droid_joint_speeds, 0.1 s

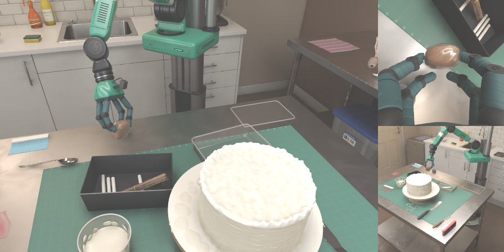R joints -6 53 92 60 28 -45, 666 170 105, 28 43 -86, 96 -9 27, 49, tips 18 -31 146, 18 34 146, -18 17 144, -18 -17 144. Torso joints 936. Camera 1219 745 638, -72 -40 -57, -49 87 0

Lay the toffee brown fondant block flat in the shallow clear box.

[-0.40, -0.14, 0.23, -0.15, -0.44, -0.18, 0.73, 0.000, 0.000, 0.000, 0.000, 0.000, 0.000, 0.000, 0.000, 0.000, 0.000, 0.000, 0.000, 0.000]
